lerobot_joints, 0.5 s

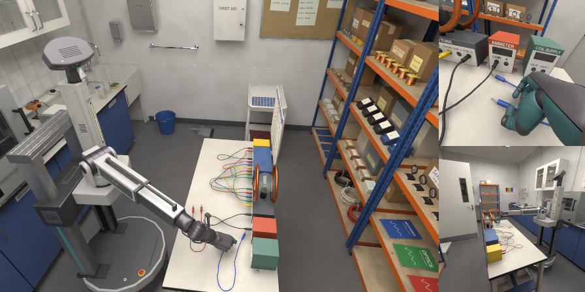R joints 32 84 215 38 -58 -21, 768 -290 19, 10 44 -89, 97 -25 -2, 4, tips 18 31 103, 18 64 104, 7 36 86, -8 31 77, -18 32 70. Torso joints 611. Base. Camera 772 -1040 1152, -5 81 -59, 100 6 1
{"j1.pos": 31.8, "j2.pos": 84.4, "j3.pos": 214.9, "j4.pos": 37.6, "j5.pos": -58.5, "j6.pos": -20.6, "grip.pos": 4, "thumb_x.pos": 17.5, "thumb_y.pos": 31.0, "thumb_z.pos": 103.0, "index_x.pos": 18.1, "index_y.pos": 64.5, "index_z.pos": 104.1, "middle_x.pos": 6.5, "middle_y.pos": 35.6, "middle_z.pos": 85.8, "ring_x.pos": -8.4, "ring_y.pos": 31.4, "ring_z.pos": 77.1, "little_x.pos": -18.1, "little_y.pos": 32.2, "little_z.pos": 69.5, "t1.pos": 610.9, "forward.pos": 0.0, "left.pos": 0.0, "turn_left.pos": 0.0}

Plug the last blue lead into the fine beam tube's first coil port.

{"j1.pos": 31.1, "j2.pos": 81.8, "j3.pos": 218.5, "j4.pos": 38.4, "j5.pos": -56.4, "j6.pos": -20.4, "grip.pos": 6, "thumb_x.pos": 17.6, "thumb_y.pos": 29.9, "thumb_z.pos": 104.0, "index_x.pos": 18.2, "index_y.pos": 65.0, "index_z.pos": 104.9, "middle_x.pos": 6.5, "middle_y.pos": 35.6, "middle_z.pos": 85.6, "ring_x.pos": -8.5, "ring_y.pos": 30.7, "ring_z.pos": 77.3, "little_x.pos": -17.8, "little_y.pos": 32.4, "little_z.pos": 69.7, "t1.pos": 610.8, "forward.pos": 0.0, "left.pos": -0.2, "turn_left.pos": 0.0}
